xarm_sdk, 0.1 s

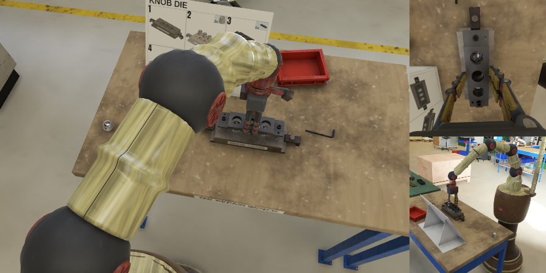R 626 -254 94, 0 1 -100, -100 7 1, 55. Base. Camera 89 -196 968, 47 8 -88, 13 -99 -2
arm.set_servo_cartesian([625.9, -254.0, 93.8, 179.7, 0.4, -93.8])
arm.set_gripper_position(356)
base.move(0.0, 0.0, 0.0)

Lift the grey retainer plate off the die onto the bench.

arm.set_servo_cartesian([590.6, -240.0, 98.2, 179.7, 0.4, -93.8])
arm.set_gripper_position(295)
base.move(0.0, -0.1, 0.0)
